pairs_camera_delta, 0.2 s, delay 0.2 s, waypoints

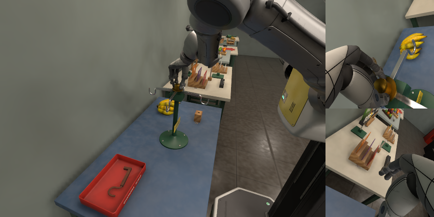R 247 -346 1067, -3 88 48, 44 -42 79, 104, tips 9 -10 133, 26 113 134, 7 112 136, -11 44 71. L 75 -113 792, -4 88 47, 54 41 -74, 26, tips 15 -30 134, 26 -71 135, 6 -71 135, -11 -44 62. Base. Camera 616, 3 -88 -48

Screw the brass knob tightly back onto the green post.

R: position x=+1 y=+0 z=+1 rotation rx=+0.1 ry=+0.5 rz=+0.2 grip=-1 thumb thumb_x=+0 thumb_y=+0 thumb_z=+0 middle middle_x=+0 middle_y=+0 middle_z=+0 ring ring_x=+0 ring_y=-1 ring_z=-1 | L: position x=+0 y=-1 z=+2 rotation rx=-0.7 ry=+30.6 rz=+15.9 grip=-14 thumb thumb_x=+1 thumb_y=-22 thumb_z=-7 index index_x=-1 index_y=+12 index_z=-4 middle middle_x=+0 middle_y=+9 middle_z=-3 ring ring_x=+0 ring_y=-2 ring_z=-2 | base forward=+0 left=+0 turn_left=+0.0
